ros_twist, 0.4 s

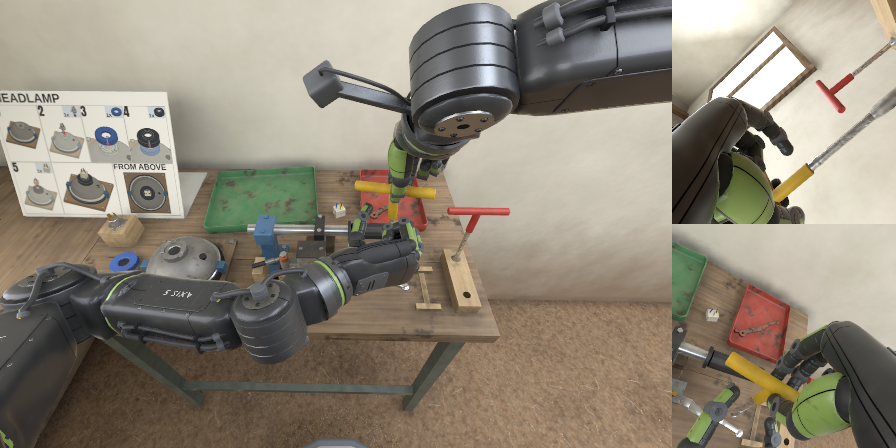R 423 -85 1075, 0 4 -100, 98 -22 0, 8, tips 16 39 122, 23 62 125, 3 60 124, -10 40 66, -22 39 59. L 405 -83 1033, 97 -26 0, 26 96 9, 34, tips 6 -8 123, 21 -68 123, 7 -46 63, -10 -43 56, -22 -42 51. Base. Head 0 47. Camera 102 -1 1355, 68 0 -73, 0 -100 0

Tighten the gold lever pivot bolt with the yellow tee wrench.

right_twist: {linear: {x: 0.000, y: 0.000, z: -0.002}, angular: {x: 0.14, y: -0.05, z: 0.01}}
right_gripper: {position: 0.000}
right_thumb: {thumb_x: 0.000, thumb_y: 0.000, thumb_z: 0.000}
right_index: {index_x: 0.000, index_y: 0.000, index_z: 0.000}
right_middle: {middle_x: 0.000, middle_y: 0.000, middle_z: 0.000}
right_ring: {ring_x: 0.000, ring_y: 0.000, ring_z: 0.000}
right_little: {little_x: 0.000, little_y: 0.000, little_z: 0.000}
left_twist: {linear: {x: -0.055, y: 0.015, z: 0.001}, angular: {x: 0.00, y: 0.00, z: 0.00}}
left_gripper: {position: 0.035}
left_thumb: {thumb_x: 0.000, thumb_y: 0.000, thumb_z: 0.000}
left_index: {index_x: 0.000, index_y: -0.003, index_z: 0.004}
left_middle: {middle_x: 0.000, middle_y: 0.000, middle_z: 0.000}
left_ring: {ring_x: 0.000, ring_y: 0.000, ring_z: 0.000}
left_little: {little_x: 0.000, little_y: 0.000, little_z: 0.000}
cmd_vel: {linear: {x: 0.000, y: 0.000}, angular: {z: 0.000}}
head: {pan: 0.00, tilt: 0.00}
